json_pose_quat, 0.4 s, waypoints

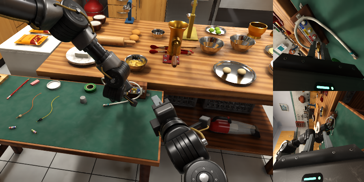R 512 37 258, 40 88 -25, 21 -36 -91, 30. L 594 351 54, 54 54 -64, -82 19 -54, 18. Camera 193 -266 683, 47 60 -65, 80 -60 2
{"right": {"position": [0.512, 0.037, 0.258], "rotation": [0.566, -0.790, 0.035, -0.231], "gripper": 0.030}, "left": {"position": [0.594, 0.351, 0.054], "rotation": [0.423, -0.638, 0.644, 0.001], "gripper": 0.018}}

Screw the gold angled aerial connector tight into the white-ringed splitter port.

{"right": {"position": [0.513, 0.037, 0.258]}, "left": {"position": [0.594, 0.350, 0.053], "rotation": [0.408, -0.780, 0.463, -0.106]}}
